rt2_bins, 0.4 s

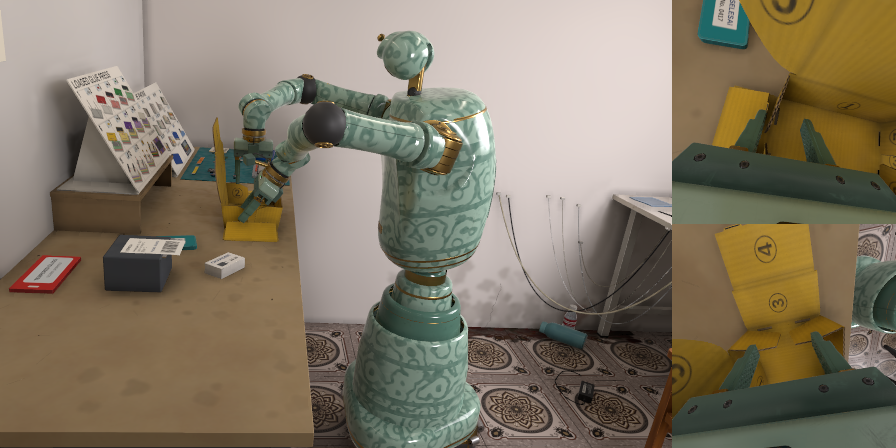R 537 -95 82, -1 1 -100, -100 -6 0, 73. L 548 105 46, 58 -4 -82, 5 -100 8, 49. Base. Camera 469 1509 528, -11 -94 -33, -99 9 9

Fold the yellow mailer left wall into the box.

0 128 128 128 128 128 128 81 129 132 124 141 125 128 135 128 128 128
